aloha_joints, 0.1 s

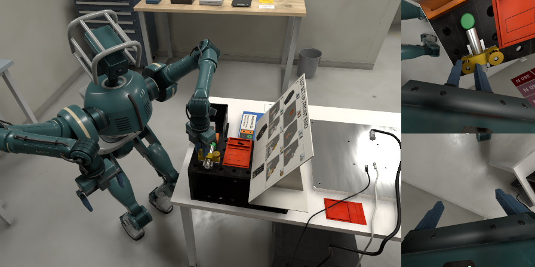R joints -15 127 28 114 127 -84 36, 369 -307 268, 0 0 -100, 0 100 0, 110. L joints 131 14 -119 85 -49 80 143, 465 49 257, 0 0 -100, 100 -6 0, 27. Torso joints 257. Base. Camera 981 -467 1022, -52 52 -68, 73 68 -4
[2.280, 0.248, -2.081, 1.476, -0.848, 1.404, 2.491, 0.24, -0.261, 2.223, 0.496, 1.983, 2.210, -1.462, 0.626, 1.00, 0.257, 0.000, 0.000, 0.000]

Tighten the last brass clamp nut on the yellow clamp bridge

[2.254, 0.261, -2.044, 1.478, -0.883, 1.423, 2.311, 0.00, -0.261, 2.223, 0.496, 1.983, 2.210, -1.462, 0.626, 1.00, 0.257, 0.000, 0.000, 0.000]
